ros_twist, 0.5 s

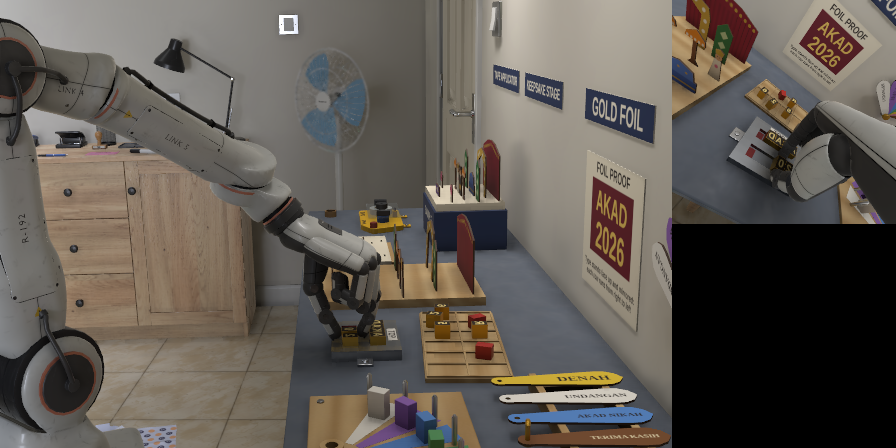R 510 155 839, 5 -1 -100, 94 -34 5, 9, tips 21 46 176, 22 88 178, 10 64 89, -15 61 80, -31 59 72. Base. Camera 86 -990 1298, 33 92 -23, 94 -34 -3

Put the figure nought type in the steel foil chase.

twist: {linear: {x: 0.026, y: 0.004, z: 0.062}, angular: {x: 0.01, y: 0.00, z: -0.06}}
gripper: {position: 0.027}
thumb: {thumb_x: -0.001, thumb_y: -0.026, thumb_z: 0.001}
index: {index_x: -0.002, index_y: 0.026, index_z: -0.001}
middle: {middle_x: 0.000, middle_y: 0.000, middle_z: 0.012}
ring: {ring_x: 0.001, ring_y: -0.002, ring_z: 0.012}
little: {little_x: 0.000, little_y: -0.004, little_z: 0.010}
cmd_vel: {linear: {x: 0.000, y: 0.000}, angular: {z: 0.000}}
